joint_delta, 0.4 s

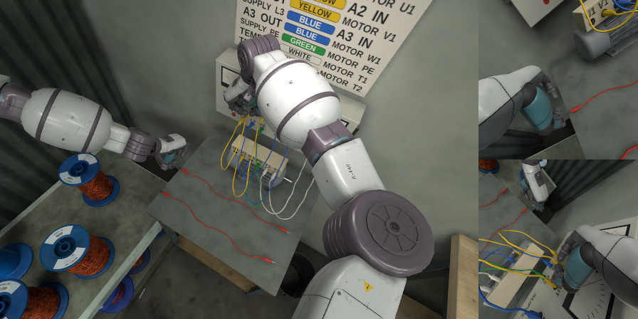R joints 112 11 -90 66 88 -73 -40, 852 82 298, 27 -41 -87, 4 91 -41, 0, tips 26 43 134, 27 71 136, 9 56 79. L joints 123 55 -137 114 34 -42 89, 674 284 71, 0 0 -100, -100 3 0, 7, tips 24 -39 133, 26 -78 135, 9 -54 93. Torso joints 506. Base. Camera 336 -116 879, 49 20 -85, 49 -87 8

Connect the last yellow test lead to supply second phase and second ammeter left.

R499507500514512494491503t499498499i500504499m500498509 L502501500501501500499499t500500500i500500500m500500499 B500500500
